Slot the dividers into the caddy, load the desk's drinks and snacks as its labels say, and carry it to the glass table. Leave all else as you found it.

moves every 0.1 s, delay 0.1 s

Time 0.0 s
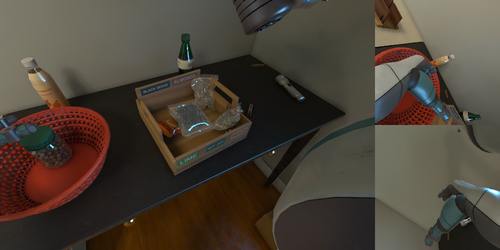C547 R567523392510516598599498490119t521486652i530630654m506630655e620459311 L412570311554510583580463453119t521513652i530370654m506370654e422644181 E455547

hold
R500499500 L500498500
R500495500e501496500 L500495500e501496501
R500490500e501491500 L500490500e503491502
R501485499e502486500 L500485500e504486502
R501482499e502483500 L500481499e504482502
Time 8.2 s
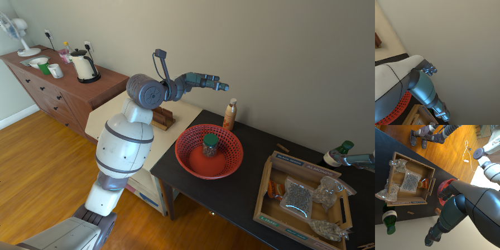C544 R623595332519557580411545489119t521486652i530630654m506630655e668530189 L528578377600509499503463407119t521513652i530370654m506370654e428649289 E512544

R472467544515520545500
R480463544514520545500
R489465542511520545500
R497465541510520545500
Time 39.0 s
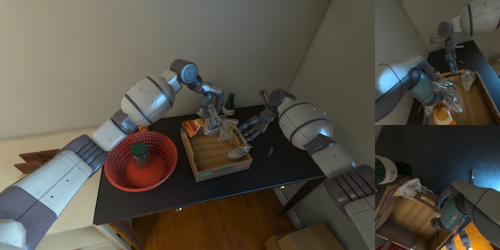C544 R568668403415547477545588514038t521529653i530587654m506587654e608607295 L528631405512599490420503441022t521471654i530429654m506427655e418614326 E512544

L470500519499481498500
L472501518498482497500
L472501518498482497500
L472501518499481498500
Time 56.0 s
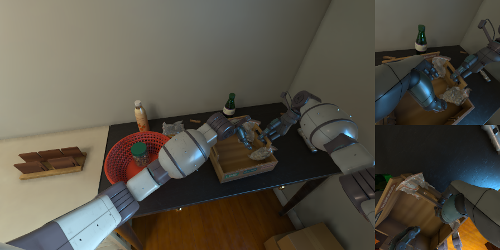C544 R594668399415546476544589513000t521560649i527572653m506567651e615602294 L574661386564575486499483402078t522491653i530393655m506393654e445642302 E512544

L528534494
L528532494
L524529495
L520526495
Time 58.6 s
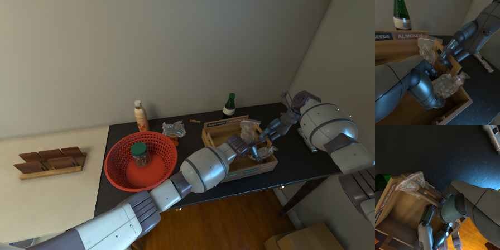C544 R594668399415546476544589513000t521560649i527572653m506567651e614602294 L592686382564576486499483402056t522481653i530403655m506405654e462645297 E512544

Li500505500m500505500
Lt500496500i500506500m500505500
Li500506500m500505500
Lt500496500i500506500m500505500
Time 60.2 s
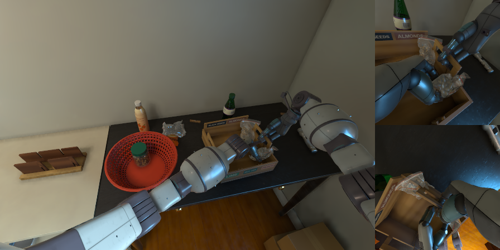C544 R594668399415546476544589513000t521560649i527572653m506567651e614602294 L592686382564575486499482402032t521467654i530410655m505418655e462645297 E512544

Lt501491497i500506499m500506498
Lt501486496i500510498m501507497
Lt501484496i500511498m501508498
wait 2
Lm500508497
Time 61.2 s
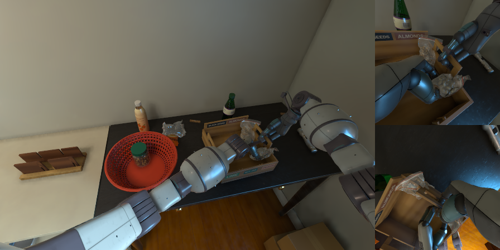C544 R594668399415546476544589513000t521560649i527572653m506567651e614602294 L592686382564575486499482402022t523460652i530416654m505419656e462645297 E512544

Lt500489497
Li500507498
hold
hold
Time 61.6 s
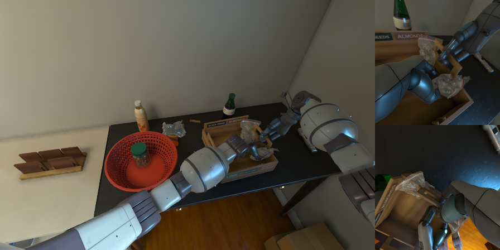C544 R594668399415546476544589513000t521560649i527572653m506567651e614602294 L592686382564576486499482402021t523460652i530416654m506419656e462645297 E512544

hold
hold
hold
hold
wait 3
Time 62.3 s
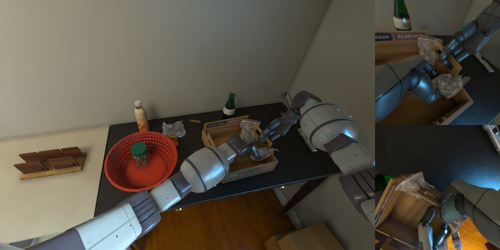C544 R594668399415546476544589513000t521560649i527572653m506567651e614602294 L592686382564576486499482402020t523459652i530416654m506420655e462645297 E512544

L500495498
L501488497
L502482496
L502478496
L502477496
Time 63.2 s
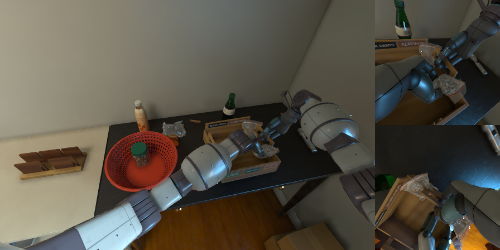C544 R594667400415547476545588514000t521559649i529571654m506566651e615601294 L594675380564576486500482402019t521457652i529416654m506419656e462644298 E512544

Rt504523489i499480491 L501478497i500507499m500509497
L501483497
Ri499478491m500495498 L503489497t500498500i500502500m500502500
L503490496t500498500i500502500m500502500
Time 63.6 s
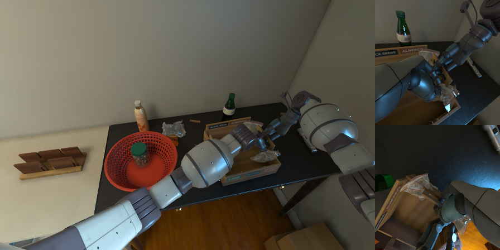C544 R594668399415546475544589513000t522561649i530571654m506567652e614602294 L594666378564575486499482402002t523448649i529424653m506428653e462644299 E512544

Rt504522488 L503488496t499510504i501497502m500500501
Rm501495498 L502486497t499507504i500499502m500502501
L501489498t499504503i500501501m500503501
Rt503521489i495477490 L501494499t500497500i500505500m500504500
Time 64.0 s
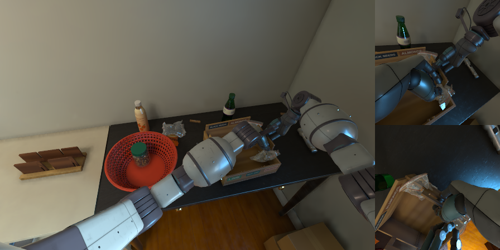C544 R594668399415546475544589513000t523562649i534571654m506565651e614602294 L595662377564575486499482402008t522455653i530422655m506429654e463643299 E512544

Rm500496498 Lt500495500i500505500m500505500
L500500499t500495500i500505500m500504500
R500499500500500500500 L500499499i500505500
L500499500i500505500
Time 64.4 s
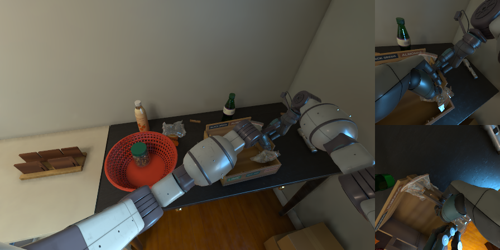C544 R594668399415546475544589513000t520562649i526573654m506565651e614601294 L596661377564575486499482402000t522450653i530429655m506435654e464643299 E512544

L500499500i500505500
R500499499i503474489 Lt500498500i500501500
Lt500492498i500504498m500502499
Lt501488496i500507497m500504498
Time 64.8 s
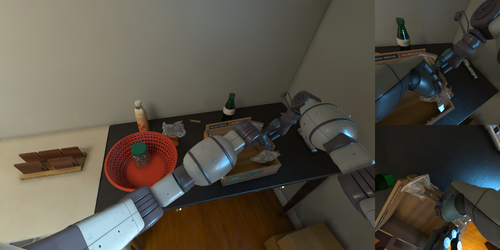C544 R594668399414546475544589513000t520562649i525573654m506565651e614602294 L596661377564575486499482402000t522449654i530432655m506435654e464643299 E512544

R500498500 Lt501487495i500508497m500504498
Rt505521489 Lt500496499i500503499m500501500
Lt500499499i500502499
Li500501499
hold
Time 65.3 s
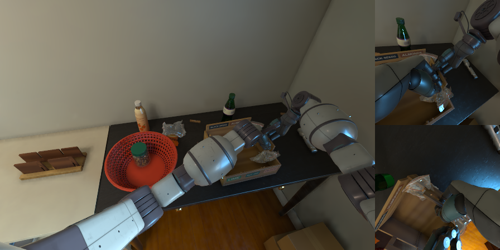C544 R594668399414546475544589513000t520562649i525573654m506565651e614602294 L596661377564575486499482402000t521447653i530432654m506437654e464643299 E512544

hold
Rt504521490
Li499503500
hold
Rm500495498
Li500502499
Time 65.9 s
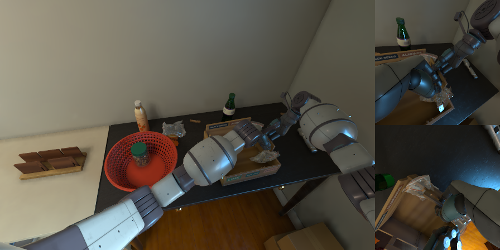C544 R594668399414546475544589513000t519562649i525573654m505565652e614602294 L596661377564575486499482402000t521448653i530433654m506437654e464643299 E512544

Rt504521489
Ri504473488
Rt504521489
Rt504521489
hold
Rt504521489
hold
Rt502513494i504482493m501497498 L493495498t500498500i500501500m500499500
Rt500502499i501497499m500499500 L477482494t500506501i500494501m500491501
Rt500499500i499500500m500501500 L462473492499498499500t500517501i500485501m500484501e461497510
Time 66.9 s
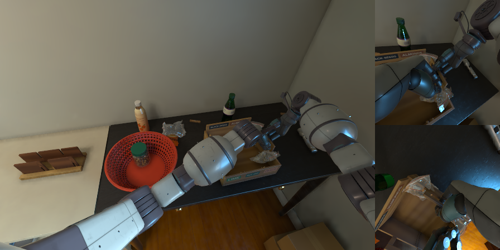C544 R593668399414545475544589513000t520562649i526573655m505565652e614602294 L594660376564575486499482402000t521448653i530432655m506436654e460644299 E512544

Ri498500500 L455471493495494498500t500521500i500483500m500481500e455494512
R500498500t499498500i499499499m500501500 L455478495491491497500t500516500m500485500e456491514
R504499501501501499500m500502500 L461486497488489497500e466495508
R508498502t498495501i499500499m500505500 L466491500488487497500e477500500
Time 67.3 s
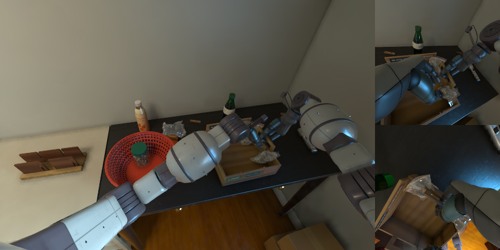C544 R594668399415546475544589513000t521561649i524578655m505566652e614601294 L577650374568572487508475404032t521468653i530415655m506415654e444642303 E512544

R510497502501502499500t499484503i501504499m500511501 L470494501487486496500e487505492
R508497502t500478504i503509499m500513502 L472496500487486496500
R508498501500502499500t501478503i506512499m501515501 L471497501487486496500
R510496503t501482502i504511501m501517501 L471496501488486497500
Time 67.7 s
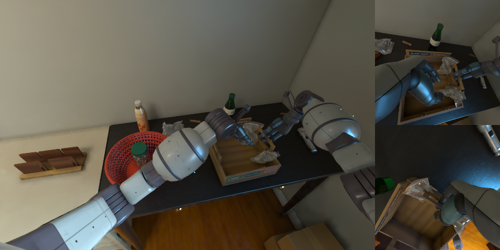C544 R597667400414547478545588513017t520543652i526584654m505579654e615600295 L565647375574566489525457413035t521470653i530414655m506414655e439644299 E512544

R517492504t501485501i503510501m501515501 L471496502487486497500
R522488506t501486500i501509500m500510500 L472496501487486496500
R524486506t500487500i501510500m500507500 L472496502488486496500e494504493
R523484505502499499500t500488500i500510500m500508500 L472496501488487497500
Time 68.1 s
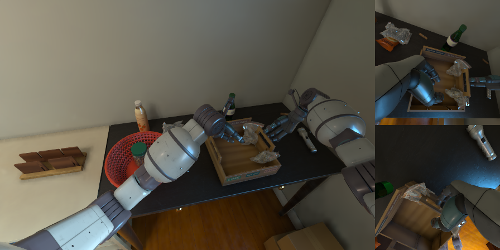C544 R604664402414547478545588512052t521524653i529597654m506596654e614594299 L553645375580560493538441429035t521470653i530414655m506414655e437647295 E512544

R520482500506495497500t500490500i500509500m500507500 L472495501487487497500
R516481495509490496500i500504500 L472496500487486496500
R510482491511487496500i500501500 L473496500488486496500
R505482490512487497500i500498500 L473496500488486497500
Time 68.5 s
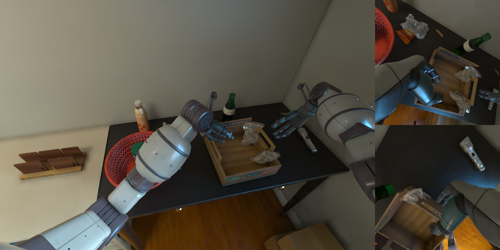C544 R612657401419552475547585524072t521513653i530607654m506604654e621593294 L542643376584554499546428449035t521470653i530414655m506414655e436649291 E512544

R502483490513487497500t500499500 L473496500487486497500
R501484489513487497500i500498500 L472496501487486497500e499503495
R500486489512486497500 L473496501488486496500
R499488489512486497500 L473496501488486496500e497501496
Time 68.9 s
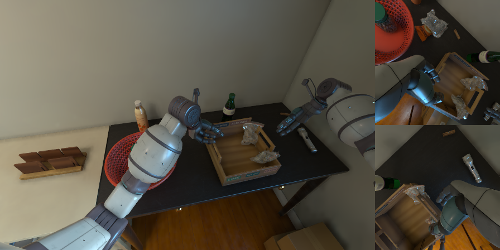C544 R614651397427562471545575548072t521512653i530605654m506604654e630597283 L530641376586551508551418472035t521470653i530414655m506414655e435651288 E512544

R497490489512487497500 L473496500488487496500e490498500
R495493489512487497500 L474498502488487497500e486497503
R492496489512487497500e515505477 L477506502487486497500e493500498
R490498489512487497500 L484515503489488497500
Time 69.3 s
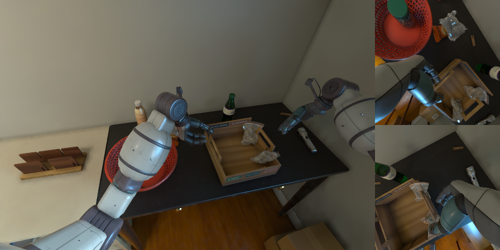C544 R613647393437571469537563568072t521512653i530604654m506604654e636600274 L519640377586548516549413497035t521470653i530414655m506414655e432651287 E512544

R489500489512487497500 L498526503493492498500
R487505488512486497500 L509535503496496499500
R485507488512486497500 L514538504
R483507489512487497500 L513530504
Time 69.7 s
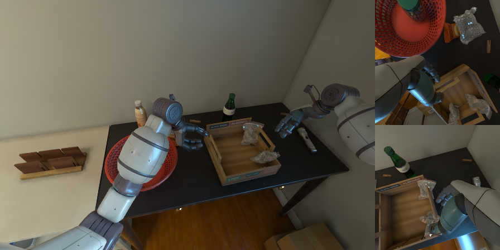C544 R608648388447580471525547584072t521512653i530604654m506604654e640603265 L519652379586547520546412510035t521470653i530414655m506414655e435654282 E512544

R482508489512487497500 L508518502
R482509488512487497500
R482508488513486497500
R483509488512486497500
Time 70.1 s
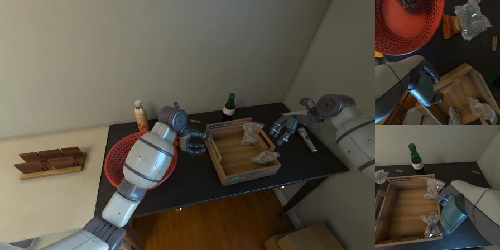C544 R602652384456587477510530595072t521512653i530604654m506604654e642607256 L522658380586547520546412510035t521470653i530414655m506414655e436654281 E512544

R483510488512487497500
R485508490510489498500
R492505494506494499500
hold
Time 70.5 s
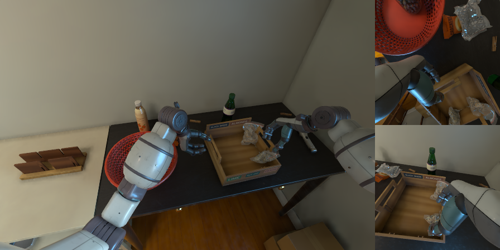C544 R596655380464592484494515599072t521512653i530604654m506604654e644610250 L522658379586547521546412510035t521470653i530414655m506413655e436654281 E512544

hold
hold
hold
hold
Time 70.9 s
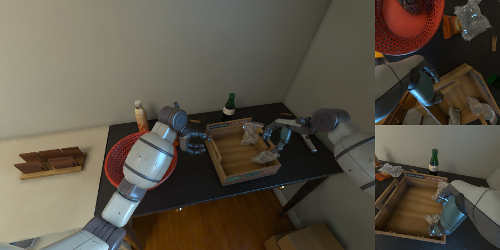C544 R596656380464592485494514599072t521512653i530604654m506604654e644610249 L522658380586547521546412510035t521470653i530414655m506413655e436654281 E512544

R500501499
R499502498
R500502497
hold
hold
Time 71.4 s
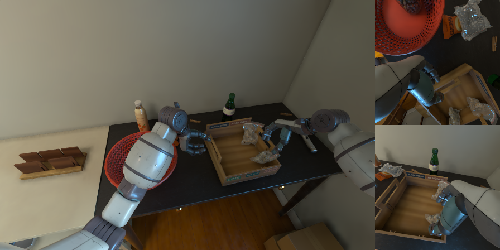C544 R596656379464592485494514599072t521512653i530604654m506604654e644610248 L522658379586547521546412510035t521470653i530414655m506413655e436654281 E512544

hold
R496506501499497494500 L509507500e493497506
R493511501499494488500 L519513501500501501500e491494511
R491514502499492484500 L522516501e498496509
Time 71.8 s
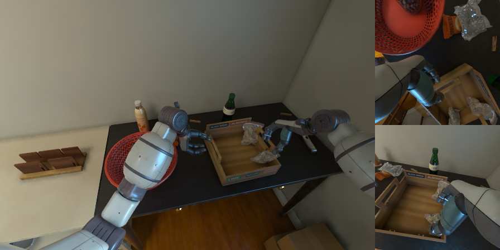C544 R595657379469594483492515599072t521512653i530604654m506604654e643610251 L524660380586547521546412510035t521470653i530414655m506413655e433653283 E512544

R492514502499492484500 L521512500e508499504
R492518501498492484500 L519511498e511501500
R492521500498493485500 L517508498e509501501
R495525501499496490500 L516508499e502497505
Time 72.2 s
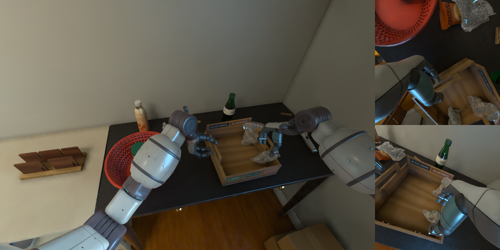C544 R592664379493598479485520597072t521512653i530604654m506604654e640610257 L532665379586548520547412510035t521470653i530414655m506413655e437653284 E512544

R497530501500498495500 L514508499e494495509
R500532501 L509504500e494495508
R500531500 L503502499
R501526500
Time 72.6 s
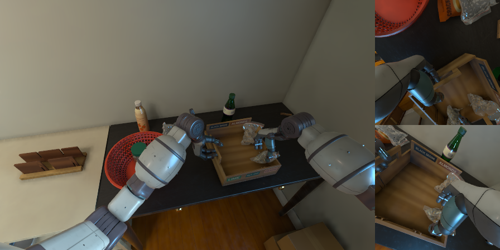C544 R592677379500598478484521596072t521512653i530604654m506604654e637614257 L537668379585548520547412510035t521470653i530414655m506414654e435652286 E512544

R500522500
R500521500
R500518500
R501511500
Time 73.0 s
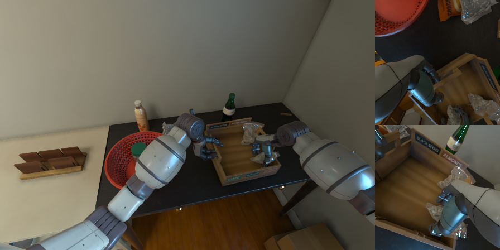C544 R592686380500598479484521596072t521512653i530604654m506604654e635617257 L537668379586548520547412510035t521470653i530414655m506414654e435652286 E512544

hold
hold
hold
hold
hold
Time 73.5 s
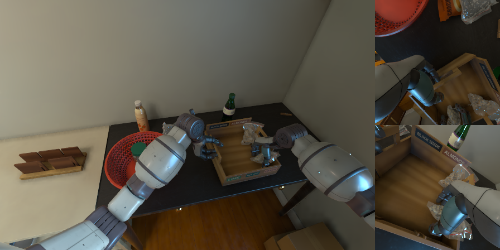C544 R592688380500598479484521596072t521512653i530604654m505605654e634617257 L537668379586548520547412510035t521470653i530414655m506414654e435652286 E512544

hold
hold
hold
hold
Rm500501501
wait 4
Rm500500499
hold
hold
Rm499500500
hold
hold
hold
Rt500503500i500497500m500497500 Lt500496500i500504500m500503500
R501500500t500506500i500493500m501494500 Lt500494500i500506500m500505500
Rt500509500i500491500m501491500 Lt500494500i500506500m500505500
R502500501t500511500i500490500m500490500 Lt500495500i500506500m500505500
Rt500510500i500489500m500489500 Lt500495500i500506500m500505500
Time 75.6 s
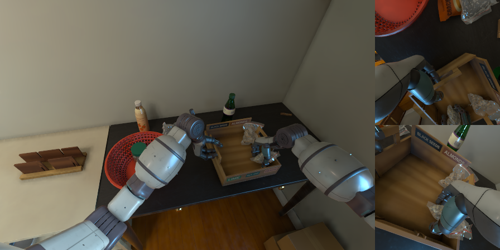C544 R592688380500598479484521596058t522519653i530596654m506597654e635617257 L537668379586548520547412510024t521464653i530420655m506419655e435652286 E512544

R502500500t500510500i500489500m500489500 Lt500495500i500506500m500505500
R502501500t499509500i500489500m500488500 Lt500495500i500506500m500505500
R502501500t499510500i500489500m500491500 Lt500495500i500506500m500505500
R502501500t499511500i500489500m500501499 Lt500495500i500502500m500505500
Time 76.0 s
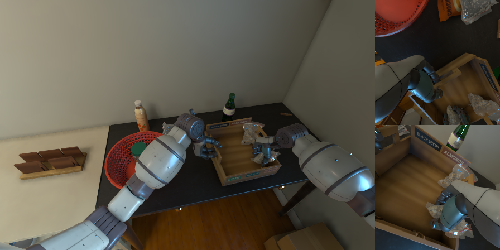C544 R593688380500598479484521596036t522529654i530583655m506588656e635617257 L537668379586548520547412510011t521458654i530427655m506425655e435652286 E512544

Rt500512500i500494500 Lt500497500i500501499m500505500
R502501499t500502499i500497499m500497499 Lt500496498i500506498m500501499
Rt500508497i500493498m500491499 Lt501490497i500510497m500503498
Rt501514495i500488496m500488498 Lt501485495i499514496m500505497
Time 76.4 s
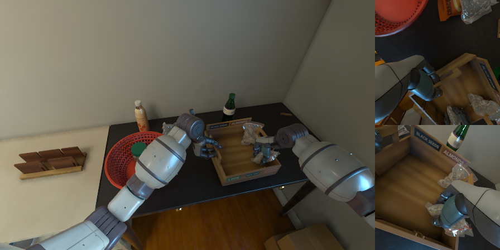C544 R593687380501598479484521596030t522533654i530579655m506589655e635617257 L537668379586548520547412510008t522456653i530428655m506427655e436652286 E512544

Rt501519495i500486496m500489498 Lt501484495
Lm500505498
Lt502485495i500513495
hold
hold
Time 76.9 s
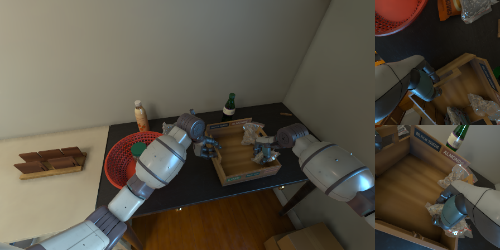C544 R593687380501598479484520597022t522537653i531575654m506584655e635617257 L538668379585548520547412510005t521454653i530429655m505428654e436652286 E512544

hold
R501500499
R501496498m500493498
R500491496
R499487495e507493498
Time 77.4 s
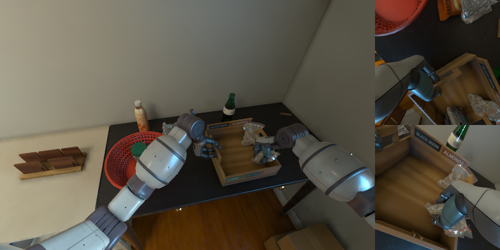C544 R593687379501598479484520597021t521537653i531575654m506583655e635617256 L538668379585548520547412510003t521453652i530430655m505429654e436652286 E512544

R500485495500500501500
R502483495501500502500
R503482494503500503500m500492497
R505480494504500505500i499489497
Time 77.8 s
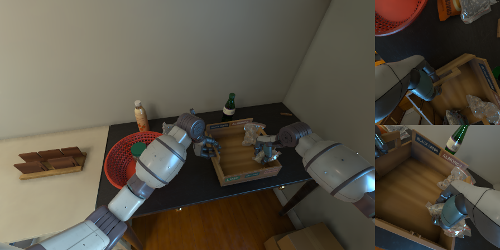C544 R592682377499598480484519597022t522537653i531575654m506583655e638614253 L538667379586548520547412510000t522450651i530433654m506432653e436652286 E512544

R507478494506501506500
R508478494506501507500t500516496i499488496
R510479493506501507500
R513479493505500508500 Lt501490497
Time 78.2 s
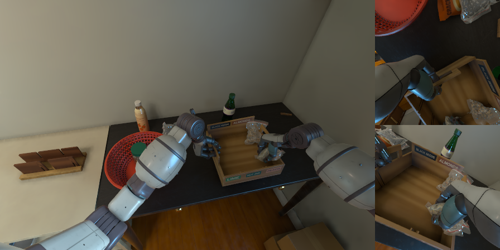C544 R594675375491599488483511598021t523538653i530576655m505583655e643613246 L538667379586548520547412510000t522450651i530434653m506433653e436652286 E512544

R517478494504501508500
R520478495504501509500i500486496m500492497 Li500506498
R522478495503502509500 Lt503484495i500506498
R524477496503503510500
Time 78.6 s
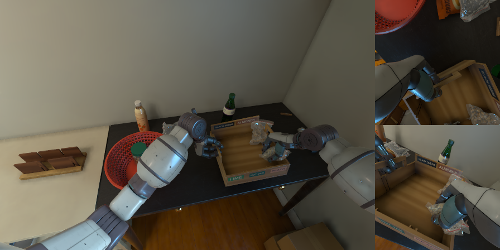C544 R597669372485599492480505598021t524538653i530577655m506581655e647610240 L540667379586548519547412509004t519459654i530437653m506433653e437651287 E512544

R525476497503504511500t499517495
R520481498m500493498
R516486500502505509500i499485495 L488505500t505471492
R509490502 Lt505472493i500503499m500501500
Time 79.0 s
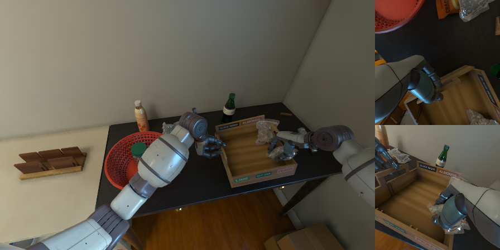C544 R603664371481598494480502598018t520539653i531575655m506581655e650607237 L538667379585548520547412509000t520455653i530440652m506433652e436651287 E512544

Rm500493497 Lt503487496
Rm500497499 Li499506498
Ri500496499m500498500 Lt501502501i500498502m500499502
R499501500t499492503i500508502m500501502 Lt501499501m500501502
